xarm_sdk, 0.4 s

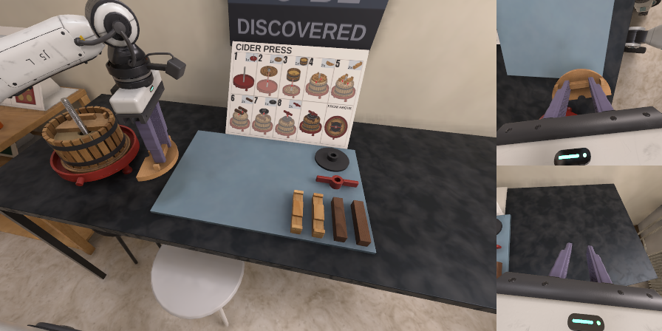R 458 -473 199, 63 -20 -75, -30 -95 0, 34. L 482 295 150, 0 0 -100, -98 -22 0, 42. Base. Head 12 46. Camera 149 17 493, 68 14 -72, 21 -98 0
right.set_servo_cartesian([458.4, -472.9, 198.6, 179.8, -41.8, -17.6])
right.set_gripper_position(228)
left.set_servo_cartesian([481.6, 295.0, 149.6, -180.0, -0.2, -77.5])
left.set_gripper_position(278)
base.move(0.0, 0.0, 0.0)
head.move(12.0, 45.9)

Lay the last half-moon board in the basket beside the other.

left.set_servo_cartesian([484.9, 370.0, 179.6, -180.1, 0.0, -107.8])
left.set_gripper_position(213)
head.move(11.8, 46.0)
